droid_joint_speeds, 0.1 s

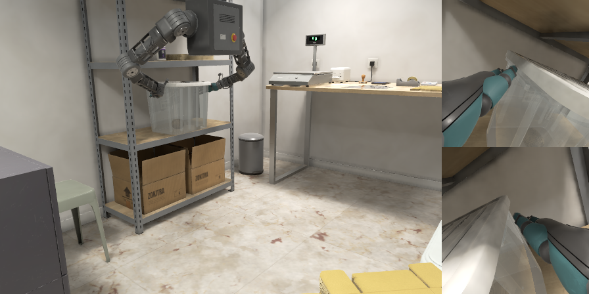R joints 0 42 18 58 111 -62 -19, 494 -541 855, 28 84 -47, 94 -33 -3, 30, tips 56 104 75, 27 143 97, 4 154 102, -18 145 98. L joints 51 25 -99 92 137 28 -14, 485 -126 865, 7 -86 -51, -98 3 -19, 30, tips 56 -104 74, 27 -143 97, 4 -153 101, -18 -145 98. Torso joints 401. Base. Camera -1101 1616 1101, 53 -81 -24, -84 -55 -2

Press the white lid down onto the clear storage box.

[0.13, -0.05, -0.03, -0.21, 0.04, -0.10, -0.05, 0.69, 0.000, 0.000, 0.000, 0.000, 0.000, 0.000, 0.000, 0.000, 0.000, 0.000, 0.000, 0.000, 0.24, 0.19, -0.19, 0.28, -0.03, -0.03, -0.34, 0.70, 0.000, 0.000, 0.000, 0.000, 0.000, 0.000, 0.000, 0.000, 0.000, 0.000, 0.000, 0.000, 0.000, 0.000, 0.000, 0.00]
